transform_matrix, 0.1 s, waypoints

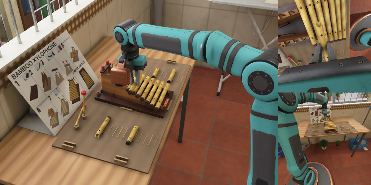R 580 -396 936, -14 3 -99, -97 20 14, 17. Camera 432 609 1646, 10 -79 -60, -99 -13 0
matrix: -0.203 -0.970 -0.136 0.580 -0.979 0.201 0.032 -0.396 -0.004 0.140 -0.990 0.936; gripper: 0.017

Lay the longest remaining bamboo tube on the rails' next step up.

matrix: -0.203 -0.969 -0.138 0.614 -0.979 0.201 0.029 -0.461 0.000 0.141 -0.990 0.947; gripper: 0.000
